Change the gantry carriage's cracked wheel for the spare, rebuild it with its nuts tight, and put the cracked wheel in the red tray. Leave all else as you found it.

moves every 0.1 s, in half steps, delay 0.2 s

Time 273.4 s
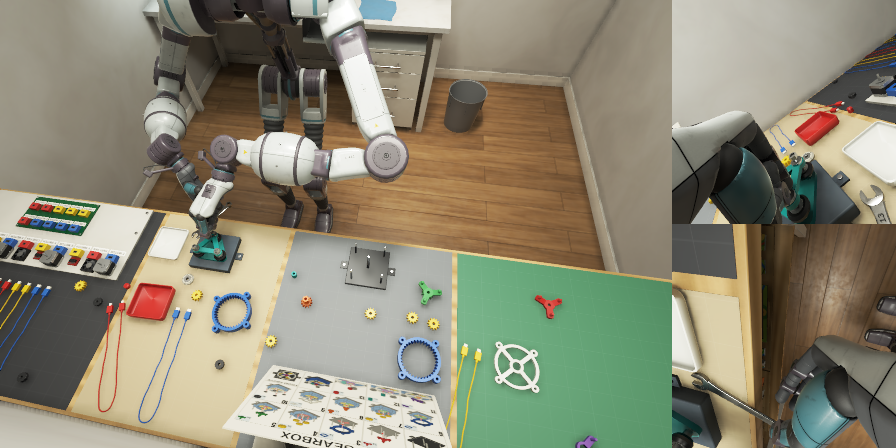C558 R385742424579506439496600504024t521536653i530580655m506580655e322714569 L396720386489594467533535588000t530445600i525432656m508446593e527676413

L540500470i500503499e539482507
L495504453e499488493
L465500464i500502499
L461500493i500501500
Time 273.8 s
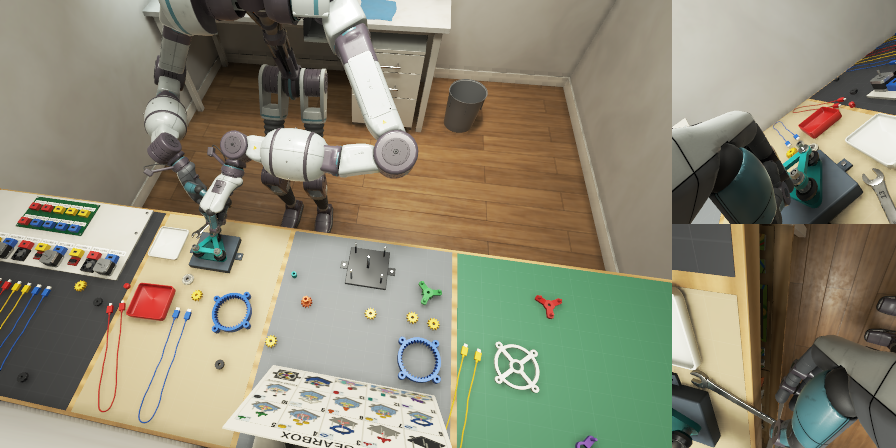C558 R386742424579506439495600503024t521536653i530580655m506580655e321714569 L403720388489594467533535588000t530445600i526439654m508446593e533676415

L466498535
L483498558i501506498e477518500
L522500544i501507498e518504509
L556500509i501508498e554488516
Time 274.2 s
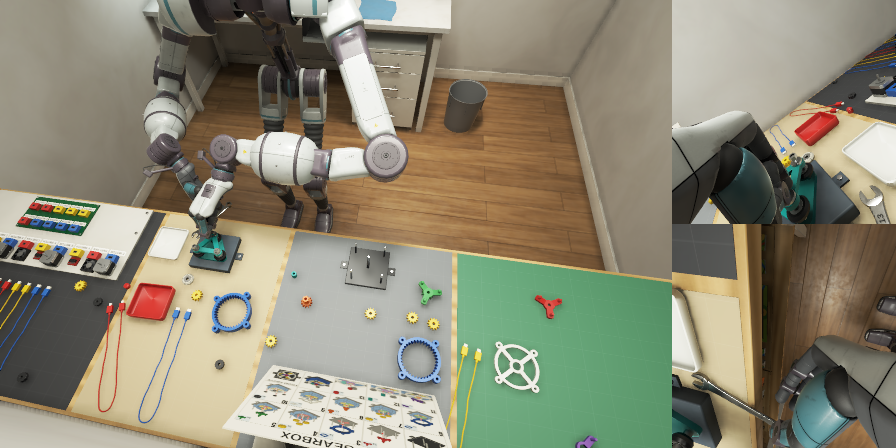C558 R385742424579506439496600504024t521536653i530580655m506580655e322714569 L396720386489594467533535588000t530445600i525432656m508446593e527676413

L539500471e539482507
L496502454i500501500e499488493
L467500465i500499500e471498487
L461500490i499497501e467504488
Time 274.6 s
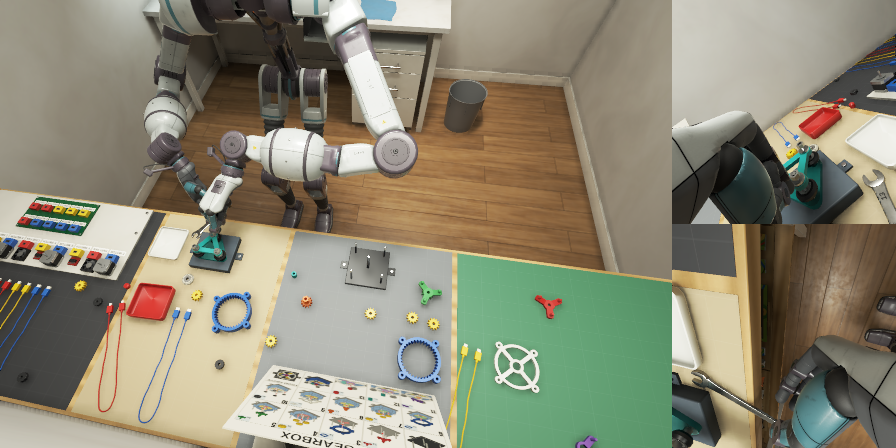C558 R386741424579506439495600503024t521536653i530580655m506580655e322714569 L403720388489594467533535588000t530445600i526441653m508446593e533675415

L470500504i500499500
hold
hold
Li500501500
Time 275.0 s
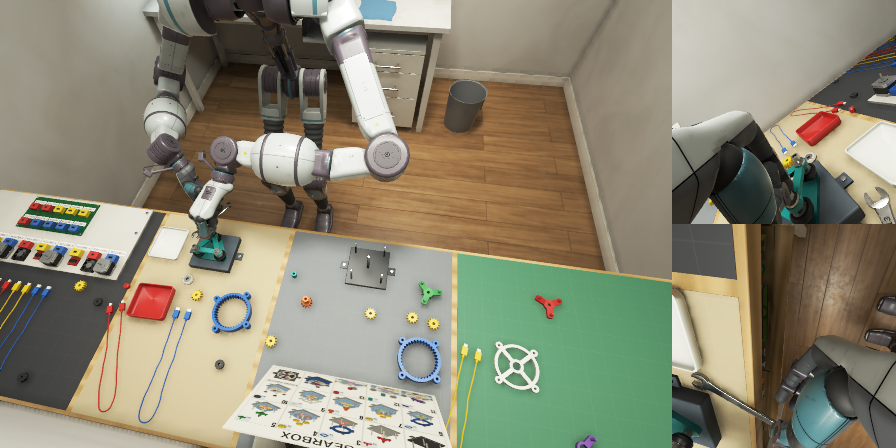C558 R385742424579506439495600504024t521536653i530580655m506580655e322714569 L397720383489594467533535588000t530446600i525438654m508446593e527675413

L499502508i500503499
L494502533
L494500553i501505499
L525500544i501507498e520504509
